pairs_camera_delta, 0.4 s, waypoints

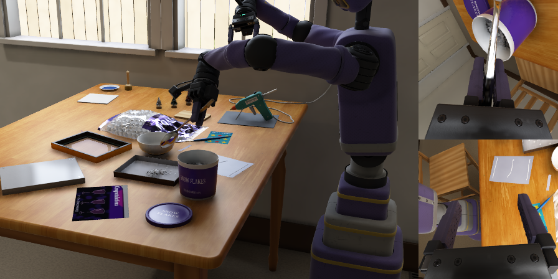R 101 -306 1596, -12 81 -57, -94 10 34, 68. L -31 -52 1354, -19 89 -42, 60 44 67, 10. Camera 580, 1 -94 -34

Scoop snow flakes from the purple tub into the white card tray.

R: position x=+0 y=+0 z=+0 rotation rx=+0.1 ry=+0.0 rz=+0.1 | L: position x=+48 y=-22 z=-41 rotation rx=+21.7 ry=-17.5 rz=-2.6 grip=-10
